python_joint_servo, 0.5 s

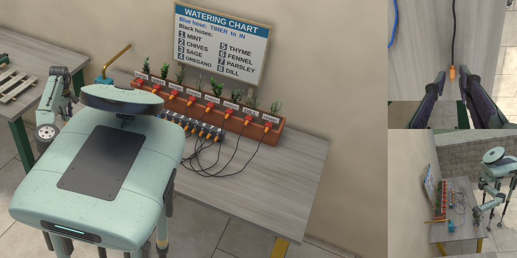R joints -99 100 83 83 -99 -98 -64, 542 479 66, 0 0 -100, -98 20 0, 26. Torso joints 592. Base. Camera -701 -386 1320, 72 14 -67, 25 -97 6
arm.servo_j([-1.724, 1.740, 1.447, 1.445, -1.728, -1.715, -1.112])
arm.gripper.move(0.026)
torso.move(0.592)
base.move(0.000, 0.000, 0.000)

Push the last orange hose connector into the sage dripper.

arm.servo_j([-1.732, 1.687, 1.475, 1.475, -1.681, -1.678, -1.114])
